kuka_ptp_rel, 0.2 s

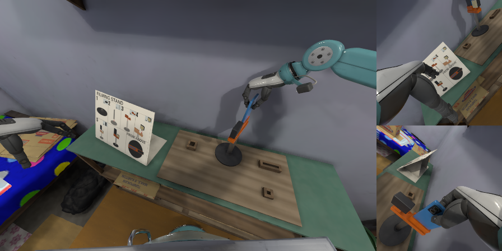R joints 108 61 -99 98 106 -56 -16, 513 -263 338, 1 0 -100, 65 76 0, 6, tips 15 35 124, 21 56 125, 4 56 125. L joints 1 55 38 126 83 -98 -9, 347 403 322, 0 -1 -100, -87 49 -1, 96, tips 15 12 123, 21 -106 124, 4 -106 125. Torso joints 384. Base. Camera 124 -3 641, 69 -2 -73, -3 -100 0

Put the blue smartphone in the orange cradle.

R: PTP_REL {A1 -0.02, A2 0.01, A3 -0.01, A4 0.06, A5 -0.04, A6 0.04, A7 0.04}
R: GRIP(6.9)
R: SET_thumb({thumb_x 0.0, thumb_y -4.2, thumb_z 0.9})
R: SET_index({index_x 0.1, index_y 2.8, index_z 0.5})
R: SET_middle({middle_x -0.1, middle_y 2.0, middle_z 0.0})
